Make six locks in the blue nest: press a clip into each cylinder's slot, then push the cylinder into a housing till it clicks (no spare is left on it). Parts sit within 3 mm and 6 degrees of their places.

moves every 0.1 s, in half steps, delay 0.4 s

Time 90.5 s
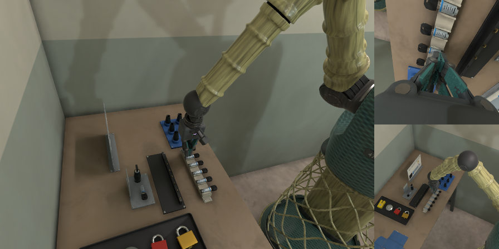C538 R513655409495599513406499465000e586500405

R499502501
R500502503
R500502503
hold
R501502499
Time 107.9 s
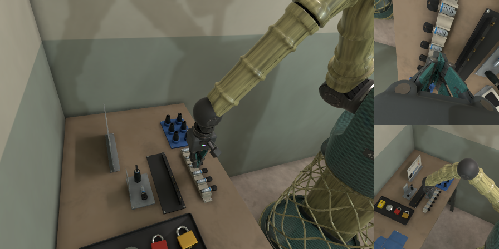C538 R520650390495599513406500465000e598499393

R503510500
R500504500
R500502500
hold
hold
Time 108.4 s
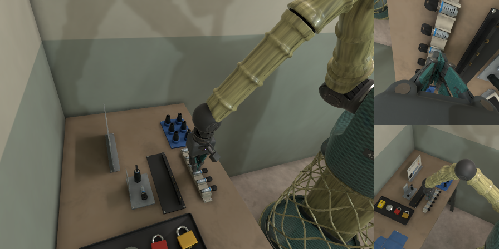C538 R520655390495599513406500465000e595501392

R500500500
R499502499
hold
R497502500
hold
R500502500
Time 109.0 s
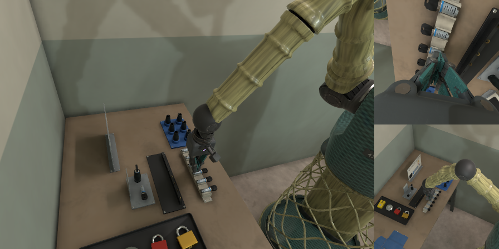C538 R520655390495599513406500465000e595501392

hold
R503502500
hold
R501502499
hold
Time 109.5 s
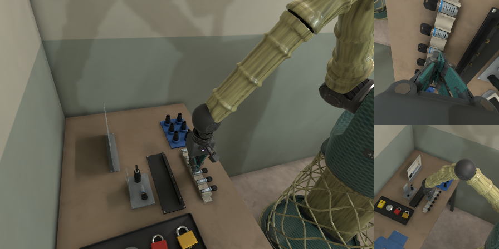C538 R520655390495599513406500465000e594501392

hold
R500502500
hold
R499502501
hold
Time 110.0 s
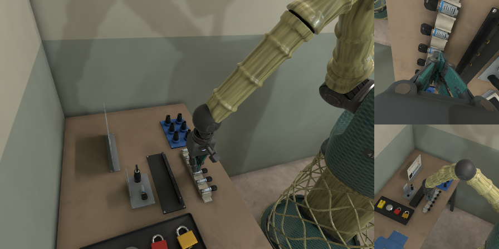C538 R520655390495599513406500465000e595501392

hold
hold
hold
hold
hold
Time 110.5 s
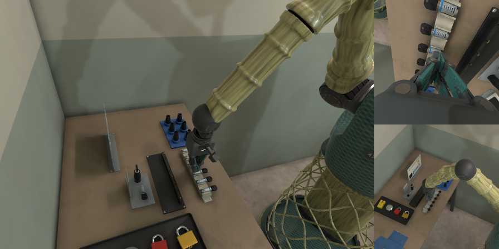C538 R520655390495599513406500465000e594501392

R503502500
hold
R503502500
hold
R500502500
R499502499
hold
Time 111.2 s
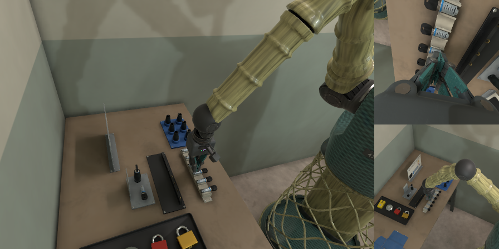C538 R520655390495599513406499465000e595501392

hold
R501502499
hold
hold
hold
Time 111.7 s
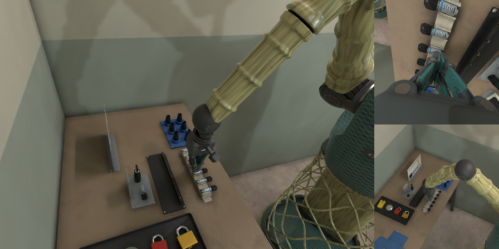C538 R520655390495599513406500465000e595501392

hold
R501502501
R500502503
hold
R500502500
hold
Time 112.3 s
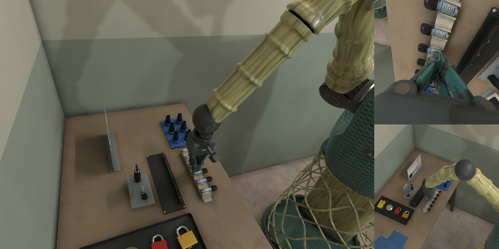C538 R520655390495599513406500465000e595501392

hold
hold
hold
R499502499
hold
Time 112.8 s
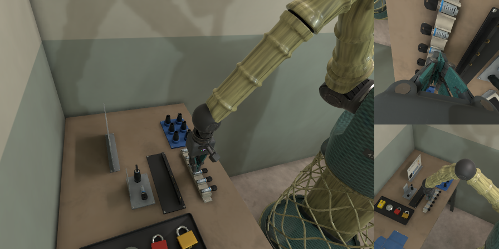C538 R520655390495599513406500465000e594501392

R499504499
hold
R500502500
R503502500
hold
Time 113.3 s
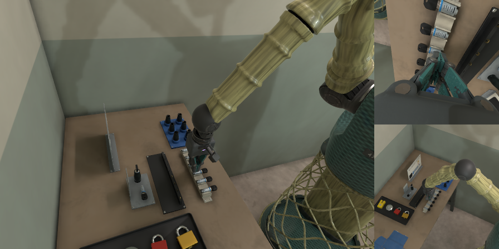C538 R520655390495599513406500465000e594501392

R503502500
R501502499501500499500
R500502497
hold
R500502500
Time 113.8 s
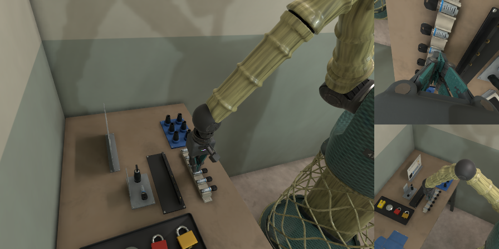C538 R520655390495599513406500465000e595501392

hold
R500502503
hold
hold
R500502500
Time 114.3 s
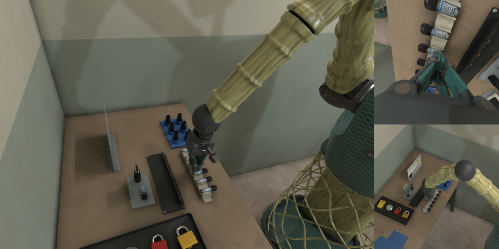C538 R520655390495599514406500465000e595502391

hold
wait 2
R499502499
hold
R499502499
hold
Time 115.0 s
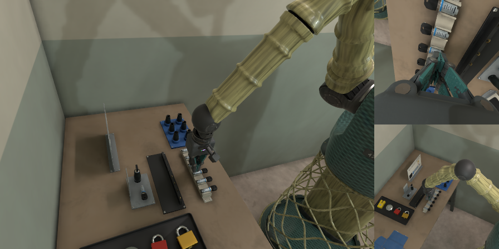C538 R520655390495599513406500465000e594502392

R501502499
hold
R504502499
hold
R501502499
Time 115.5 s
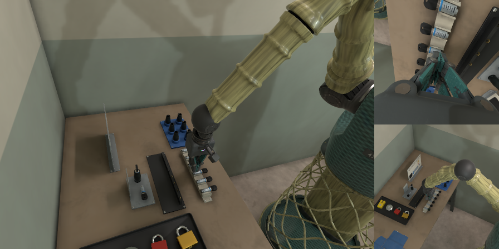C538 R520655390495599514406500465000e594502392

R499502499
hold
hold
R499502501
hold
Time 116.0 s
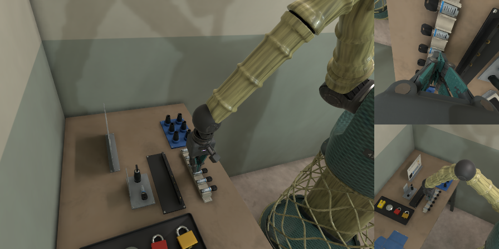C538 R520655390495599513406500465000e595502391

hold
hold
hold
hold
hold
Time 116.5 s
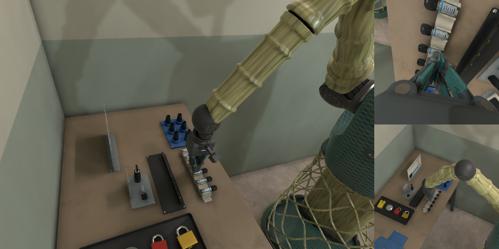C538 R520655390495599513406500465000e594502392

R500502500500498503500
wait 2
R497502500
hold
R500504500
R504502502
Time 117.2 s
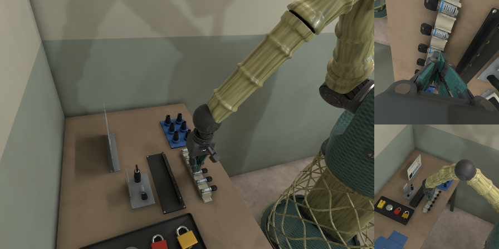C538 R520655390494599513407499464000e595501392

hold
hold
R501502499
hold
hold
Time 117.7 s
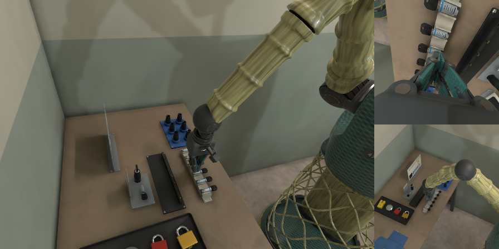C538 R520655390494599513407499464000e595501392

R500504500
R499502501
R500502503
R500502503
hold
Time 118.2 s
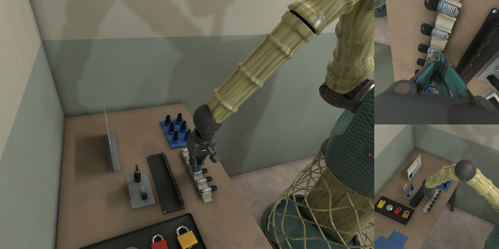C538 R520655390494599513407499464000e595501391

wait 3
R500496500
R500490500
R501478499499502499500
R501472499
R501480499
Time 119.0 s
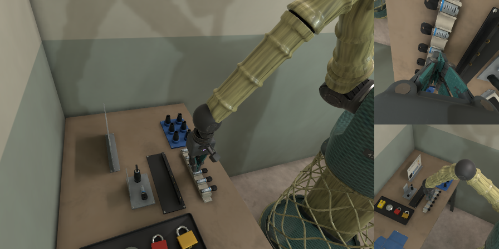C538 R520655390494599513407499464000e595501392

R499492499501500499500
R499500499
hold
hold
hold
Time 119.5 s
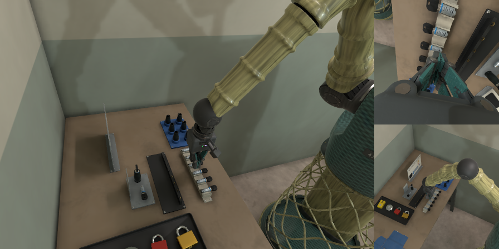C538 R520650390495599512406500465000e597499393

R501508499
R501518499
R500520500
R500516500
R500510500
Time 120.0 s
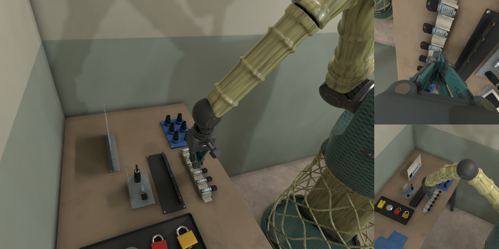C538 R520651390495599513406500465000e597499393

R500506500
hold
hold
hold
hold
